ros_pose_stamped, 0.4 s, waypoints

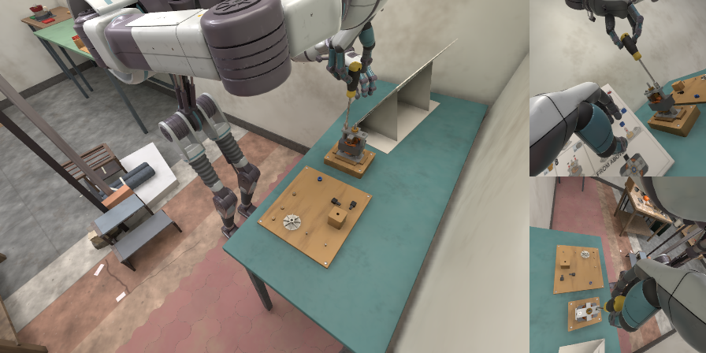R 538 186 1151, 15 21 -97, -60 -76 -26, 30, tips 21 32 154, 34 81 155, 9 83 155. L 498 394 957, 53 -31 -79, -67 41 -61, 40, tips 21 -28 153, 30 -88 154, 6 -89 154. Base. Camera 802 -479 1524, -48 45 -76, 78 62 -12
right_pose: {position: {x: 0.5378, y: 0.1858, z: 1.1512}, orientation: {x: -0.937, y: 0.323, z: -0.039, w: 0.123}}
right_gripper: {position: 0.0300}
right_thumb: {thumb_x: 0.0213, thumb_y: 0.0316, thumb_z: 0.1535}
right_index: {index_x: 0.0343, index_y: 0.0812, index_z: 0.1549}
right_middle: {middle_x: 0.0089, middle_y: 0.0827, middle_z: 0.1548}
left_pose: {position: {x: 0.4982, y: 0.3937, z: 0.9574}, orientation: {x: -0.465, y: 0.824, z: -0.281, w: 0.163}}
left_gripper: {position: 0.0402}
left_thumb: {thumb_x: 0.0212, thumb_y: -0.0277, thumb_z: 0.1532}
left_index: {index_x: 0.0300, index_y: -0.0879, index_z: 0.1544}
left_middle: {middle_x: 0.0057, middle_y: -0.0886, middle_z: 0.1544}
base: {forward: 0.0000, left: 0.0000, turn_left: 0.000}

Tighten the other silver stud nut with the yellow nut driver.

right_pose: {position: {x: 0.5381, y: 0.1859, z: 1.1509}, orientation: {x: -0.914, y: 0.384, z: -0.048, w: 0.119}}
right_gripper: {position: 0.0116}
right_thumb: {thumb_x: 0.0236, thumb_y: 0.0604, thumb_z: 0.1449}
right_index: {index_x: 0.0319, index_y: 0.0691, index_z: 0.1506}
right_middle: {middle_x: 0.0077, middle_y: 0.0680, middle_z: 0.1494}
left_pose: {position: {x: 0.4983, y: 0.3942, z: 0.9575}, orientation: {x: -0.465, y: 0.824, z: -0.281, w: 0.163}}
left_thumb: {thumb_x: 0.0214, thumb_y: -0.0277, thumb_z: 0.1533}
left_middle: {middle_x: 0.0057, middle_y: -0.0888, middle_z: 0.1545}
